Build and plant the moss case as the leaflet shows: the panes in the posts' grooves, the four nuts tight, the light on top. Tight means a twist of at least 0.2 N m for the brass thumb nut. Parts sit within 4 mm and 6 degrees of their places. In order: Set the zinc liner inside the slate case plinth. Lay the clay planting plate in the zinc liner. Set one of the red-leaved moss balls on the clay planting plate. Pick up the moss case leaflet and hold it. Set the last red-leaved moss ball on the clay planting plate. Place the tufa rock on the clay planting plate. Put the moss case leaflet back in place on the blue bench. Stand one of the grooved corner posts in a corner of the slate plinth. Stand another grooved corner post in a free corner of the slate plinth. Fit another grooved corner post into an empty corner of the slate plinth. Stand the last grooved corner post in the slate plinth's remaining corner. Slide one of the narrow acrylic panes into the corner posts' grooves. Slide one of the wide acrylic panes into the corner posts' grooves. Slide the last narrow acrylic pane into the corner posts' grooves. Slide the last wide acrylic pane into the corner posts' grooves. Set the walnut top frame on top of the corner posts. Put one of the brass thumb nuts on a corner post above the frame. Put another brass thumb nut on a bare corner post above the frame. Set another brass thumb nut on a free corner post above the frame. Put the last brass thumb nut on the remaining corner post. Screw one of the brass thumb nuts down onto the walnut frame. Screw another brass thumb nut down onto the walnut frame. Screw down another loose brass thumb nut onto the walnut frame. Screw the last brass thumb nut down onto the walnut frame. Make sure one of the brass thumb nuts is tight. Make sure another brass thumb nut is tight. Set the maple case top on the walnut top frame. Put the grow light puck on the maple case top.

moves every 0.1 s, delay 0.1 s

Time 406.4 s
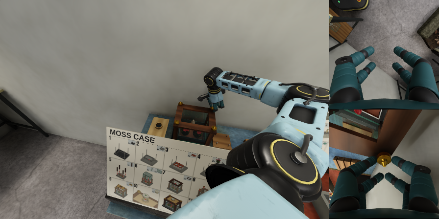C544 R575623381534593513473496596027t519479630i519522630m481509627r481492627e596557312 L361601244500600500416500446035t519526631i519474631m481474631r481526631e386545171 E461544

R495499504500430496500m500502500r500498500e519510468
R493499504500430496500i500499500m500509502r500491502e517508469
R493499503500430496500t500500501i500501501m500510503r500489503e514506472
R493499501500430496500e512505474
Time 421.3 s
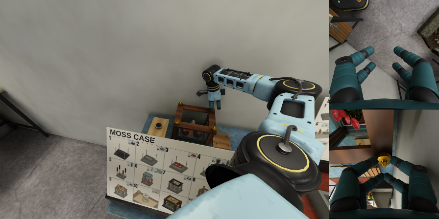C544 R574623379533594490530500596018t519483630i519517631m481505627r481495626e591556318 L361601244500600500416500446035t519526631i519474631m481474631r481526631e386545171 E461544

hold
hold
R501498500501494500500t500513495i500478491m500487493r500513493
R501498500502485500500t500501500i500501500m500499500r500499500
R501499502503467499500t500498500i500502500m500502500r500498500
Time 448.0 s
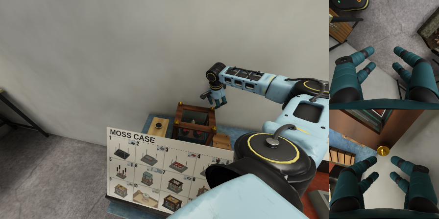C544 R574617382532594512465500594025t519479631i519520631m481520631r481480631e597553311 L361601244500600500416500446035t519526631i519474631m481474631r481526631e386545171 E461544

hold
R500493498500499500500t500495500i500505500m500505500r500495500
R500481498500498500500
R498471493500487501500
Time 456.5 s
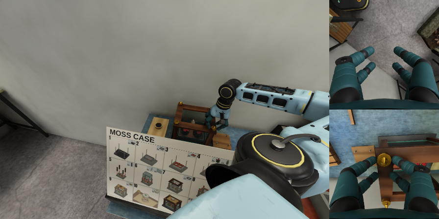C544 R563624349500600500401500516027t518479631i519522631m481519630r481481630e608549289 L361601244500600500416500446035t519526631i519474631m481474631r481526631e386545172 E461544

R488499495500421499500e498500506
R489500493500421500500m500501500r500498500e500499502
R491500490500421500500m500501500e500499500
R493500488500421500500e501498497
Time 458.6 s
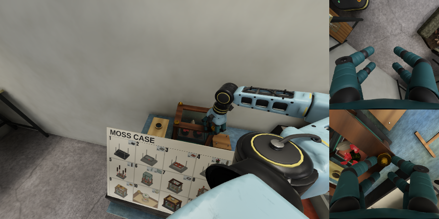C544 R558625342500600500545500411024t518481631i519521631m481514631r481484631e608548288 L361601244500600500416500446035t519526631i519474631m481474631r481526631e386545172 E461544

R499500509500560500500t500517494i500475490m500479489r500520490e498505508
R501499511500569500500t500525488i500464480m500468480r500530481e498506508
R503499511500574500500t500526487i500462478m500472481r500527482e498504507
R505499510501576500500i500462477m500475483e499502504
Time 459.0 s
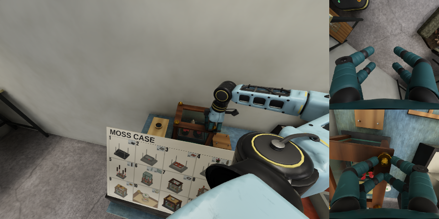C544 R557625345500600500481500402019t518484630i519518631m481504627r481494627e607549291 L361601244500600500416500446035t519526631i519474631m481474631r481526631e386545172 E461544

R508499509501576500500m500476483e500502501
R510499507501576500500
R511499505500576500500t501525488
R512499503500576500500
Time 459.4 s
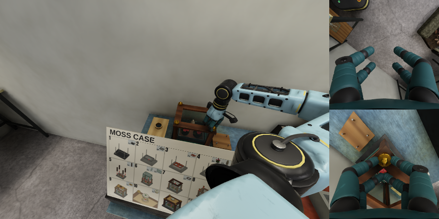C544 R560624348500600500414500449018t518484630i519518631m481504627r481494627e607550291 L361601244500600500416500446035t519526631i519474631m481474631r481526631e386545172 E461544

R512499501500576500500e503500493
R513499498500576500500e504501490
R512499495500577500500e504501489
R511499493500577500500e504499488
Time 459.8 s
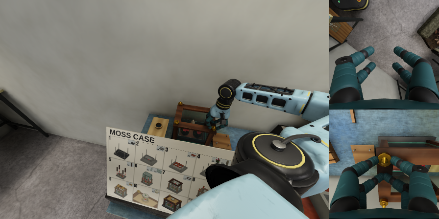C544 R563625349500600500405500532018t519484630i519518631m481504627r481494627e608549290 L361601244500600500416500446035t519526631i519474631m481474631r481526631e386545172 E461544

R509499491500577500500e503498489
R507499489500576500500e503499488
R505499488500576500500e503499488
R502499487500576500500e502500490
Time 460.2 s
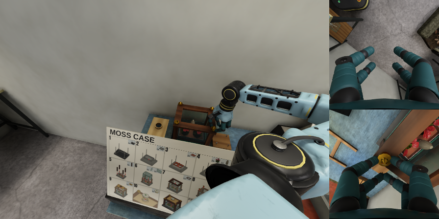C544 R566625346500600500462500592018t519484630i519518631m481504627r481494627e609549286 L361601244500600500416500446035t519526631i519474631m481474631r481526631e386545172 E461544

R500499487500576501500e501500491
R497499488500576501500e501500493
R495499489500577501500e501501494
R492499490500577500500e501501497
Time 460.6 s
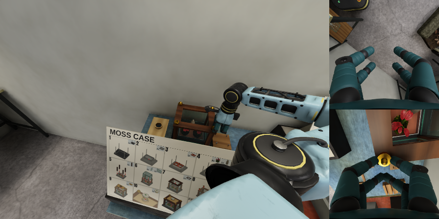C544 R566624342500600500544500590018t519483630i519518631m481504627r481494627e609549283 L361601244500600500416500446035t519526631i519474631m481474631r481526631e386545172 E461544

R491499492500577500500e500503500
R489499494500576500500e500504502
R489499497501576501500
R488499500501576501500
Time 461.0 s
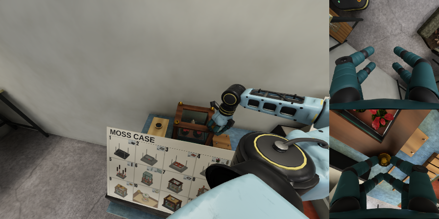C544 R563624340501600500597500525018t519483630i519518631m481504627r481494627e610550282 L361601244500600500416500446035t519526631i519474631m481474631r481526631e386545172 E461544

R489499502501572501500
R493499502500553501500e498503508
R496499502500530500500e500504504
hold
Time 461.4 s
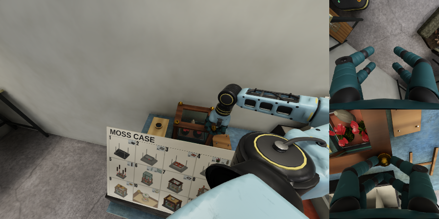C544 R560625340500600500589500454018t519483630i519518631m481504627r481494627e609550284 L361601244500600500416500446035t519526631i519474631m481474631r481526631e386545172 E461544

hold
hold
hold
R502499499500494500500t500513495i501479491m500487493r500513493
R503499498500485500500t500499500i500499500m500499500r500499500
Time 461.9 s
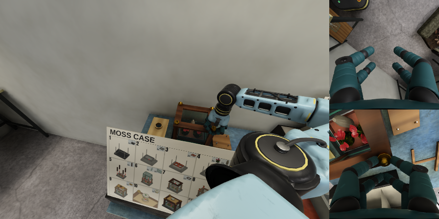C544 R559625340500600500586500449018t519483630i519518631m481504627r481494627e609551285 L361601244500600500416500446035t519526631i519474631m481474631r481526631e386545172 E461544

R507499497500465500500t500498500i500502500m500502500r500498500
R510499497500445500500t500496500i500504500m500504500r500496500e501497493
R512500498500430500500e502497491
R513500500500424500500e501497493
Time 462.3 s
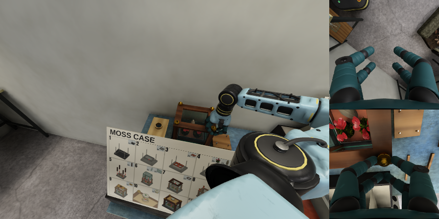C544 R561625340500600500598500478024t519480631i519520631m481506627r481491628e609550284 L361601244500600500416500446035t519526631i519474631m481474631r481526631e386545172 E461544

R513500503500421500500i500499500e501497495
R512499506500421500500t500501500i500499500m500507501r500496501e500497499
R510500508500420500500m500510502r500493502e499498503
R508500510500420500500t500500501m500510503r500492503e499499505
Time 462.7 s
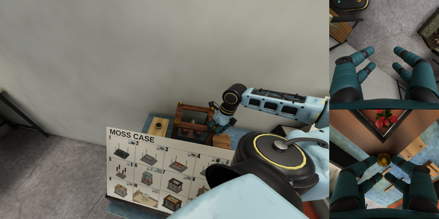C544 R565624341500600500580500560027t519479631i519521631m481509627r481488628e610549282 L361601244500600500416500446035t519526631i519474631m481474631r481526631e386545172 E461544

R505500511500420500500e499500507
R502499512500421500500e498502510
R499499512501421500500
R497499511501421500500t500500499
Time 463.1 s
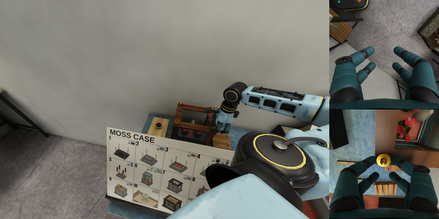C544 R567625344500600500504500600027t519478631i519521631m481519630r481481630e609549284 L361601244500600500416500446035t519526631i519474631m481474631r481526631e386545172 E461544

R494500510501421499500i500501500m500501500r500499500
R492500509500421499500m500502500r500498500e497502513
R490500506500420499500e497503512
R489499504500420500500e496503512
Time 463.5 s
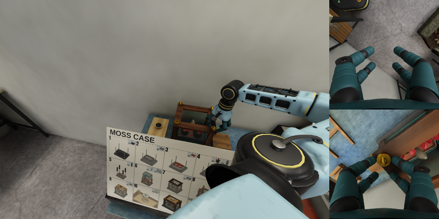C544 R565625348500600500425500566027t519478631i519522631m481520630r481480630e608549288 L361601244500600500416500446035t519526631i519474631m481474631r481526631e386545172 E461544

R488499501500420500500e498501508
R488499498500421500500m500501500r500499500e498502507
R488500495500421500500m500501501
R489500493500421500500
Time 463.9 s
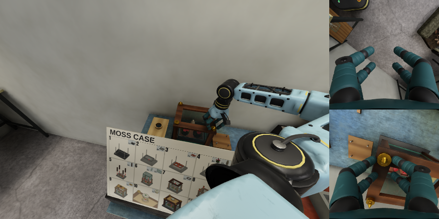C544 R561625349500600500402500483028t519478631i519522631m481521630r481479631e607550291 L361601244500600500416500446035t519526631i519474631m481474631r481526631e386545172 E461544

R491500491500421500500
R493499489500421500500e500498499
R495499487501421500500e501499495
R498499486500421500500e502499493
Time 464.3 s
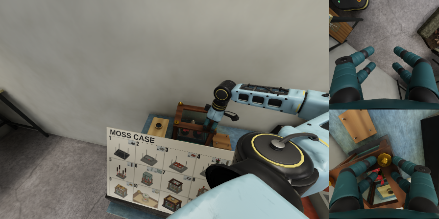C544 R558625347500600500451500413028t519478631i519522631m481522631r481478631e607549292 L361601244500600500416500446035t519526631i519474631m481474631r481526631e386545172 E461544

R502499486500421500500e503497490
R504500487500425500500e502496491
R504500491500445500500e503497491
R502500495500469500500
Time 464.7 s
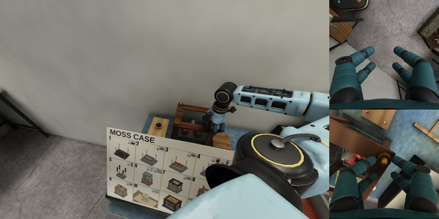C544 R558625343500600500536500407028t519478631i519522631m481522631r481478631e608548289 L361601244500600500416500446035t519526631i519474631m481474631r481526631e386545172 E461544

hold
hold
hold
hold
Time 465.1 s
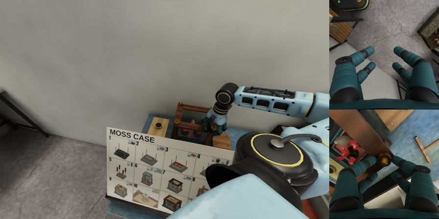C544 R558624342500600500560500420028t519478631i519522631m481522631r481478631e608548288 L361601244500600500416500446035t519526631i519474631m481474631r481526631e386545172 E461544

R501500499500502500500t500504501i500495500m500494500r500504501
R500500499500504500500
R499500500500508500500t500504500i500495500m500494500r500504500
R499499501501513500500t500500499i500501500m500495500r500505500
R499500502501521500500t500506498i500493498m500493498r500507498
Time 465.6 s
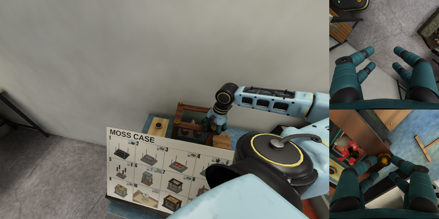C544 R558624342500600500557500418023t519481632i519520631m481517631r481482631e608548288 L361601244500600500416500446035t519526631i519474631m481474631r481526631e386545172 E461544

R498500504500530500500t500515494i500477490m500480490r500520491
R498500506500546500500t500524489i500465481m500469481r500531482
R499499509500560501500t500525487i500462477m500471480r500529480e497505509
R501499511500570501500m500476483r500525483e498504507
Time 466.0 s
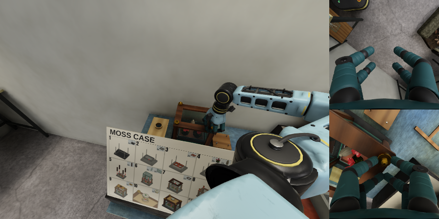C544 R557625343500600500529500404019t519483630i519518631m481504627r481494627e608548290 L361601244500600500416500446035t519526631i519474631m481474631r481526631e386545172 E461544

R503499511500574501500t500525488e499505505
R505499510500576500500r500524484e498504506
R507499509500576500500i500462477e500503502
R509499507500576500500e501502499
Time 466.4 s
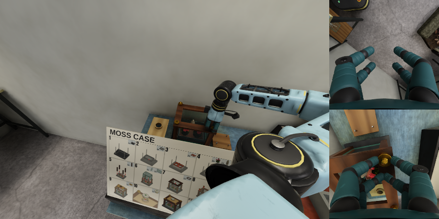C544 R558625347499600500451499413018t519484630i519518631m481504627r481494627e607549291 L361601244500600500416500446035t519526631i519474631m481474631r481526631e386545172 E461544

R511499505500576500500e500501499
R512499503500576500500e502500495
R512499501500576500500e502499494
R512499498500576500500e502499493
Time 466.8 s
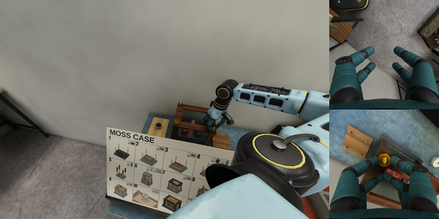C544 R561625349499600500402499479018t519484630i519518631m481504627r481494627e607550291 L361601244500600500416500446035t519526631i519474631m481474631r481526631e386545172 E461544

R512499496500576500500e502499492
R511499493500576500500e503499489
R509499491500577500500e503498488
R507499490500577500500e503499488
